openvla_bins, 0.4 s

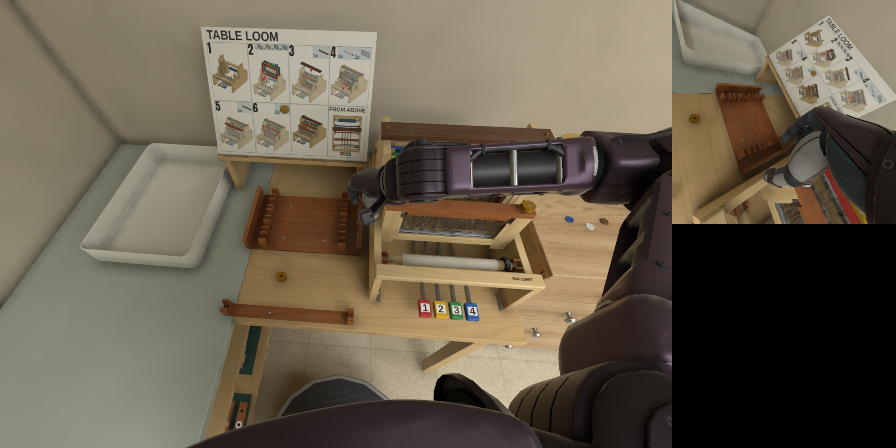R 51 -28 550, 0 56 83, -50 -72 49, 28, tips 12 12 105, 13 67 105, 5 37 62, -9 34 55, -18 33 50. Base. Head -10 56. Camera 1486, 0 -56 -83

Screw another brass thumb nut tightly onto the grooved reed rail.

52 135 126 128 131 135 89 128 128 128 128 128 128 128 128 128 128 128 128 128 128 128 128 128 128 128 128
